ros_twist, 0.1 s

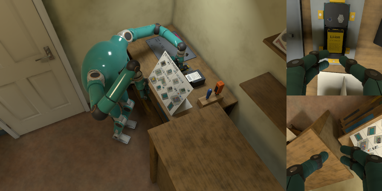R 391 -256 1237, 26 2 -97, -23 97 -4, 22, tips 0 -20 145, 12 19 146, -12 19 147. L 459 350 880, -2 -1 -100, 74 -67 -1, 19, tips 0 18 146, 12 -18 147, -12 -18 146. Base. Camera 669 -943 2275, -23 53 -82, 93 35 -3

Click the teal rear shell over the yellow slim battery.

right_twist: {linear: {x: 0.000, y: 0.000, z: 0.000}, angular: {x: 0.00, y: 0.00, z: 0.00}}
right_gripper: {position: 0.022}
right_thumb: {thumb_x: 0.000, thumb_y: 0.000, thumb_z: 0.000}
right_index: {index_x: 0.000, index_y: 0.000, index_z: 0.000}
right_middle: {middle_x: 0.000, middle_y: 0.000, middle_z: 0.000}
left_twist: {linear: {x: -0.009, y: -0.001, z: -0.001}, angular: {x: 0.00, y: 0.00, z: 0.00}}
left_gripper: {position: 0.019}
left_thumb: {thumb_x: 0.000, thumb_y: 0.000, thumb_z: 0.000}
left_index: {index_x: 0.000, index_y: 0.000, index_z: 0.000}
left_middle: {middle_x: 0.000, middle_y: 0.000, middle_z: 0.000}
cmd_vel: {linear: {x: 0.000, y: 0.000}, angular: {z: 0.00}}
